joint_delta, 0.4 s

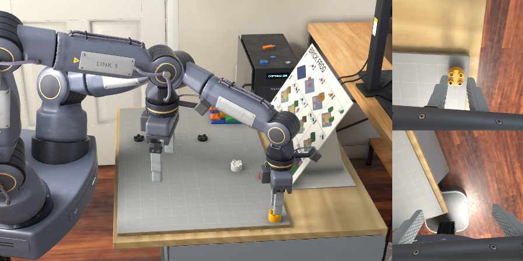R joints -21 15 -3 96 -19 76 24, 422 -162 287, 0 0 -100, 0 -100 0, 110. L joints -15 78 -4 33 -16 75 32, 665 42 58, 0 0 -100, 22 -98 0, 29. Torso joints 467. Base. Camera 689 -1326 1031, -15 86 -49, 99 17 1

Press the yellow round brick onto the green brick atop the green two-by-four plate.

L501497500507500496500500 B500500500
